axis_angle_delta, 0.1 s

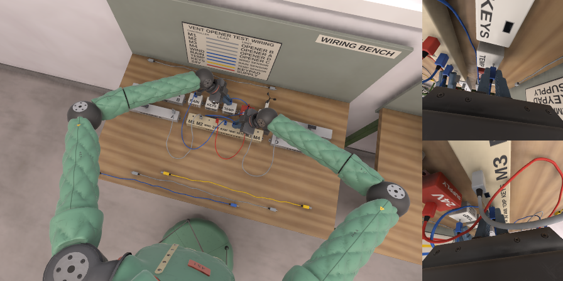R 741 -55 72, 2 57 -82, -100 2 -1, 13. L 851 6 73, -1 -59 -81, 100 -1 0, 13. Base. Camera 304 -46 1265, 27 7 -96, 24 -97 0

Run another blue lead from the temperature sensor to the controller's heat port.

right position: 0.0 0.0 -0.2; gripper: 0.0
left position: 0.0 0.0 -0.4; gripper: 0.0
base: 0.0 0.0 0.0
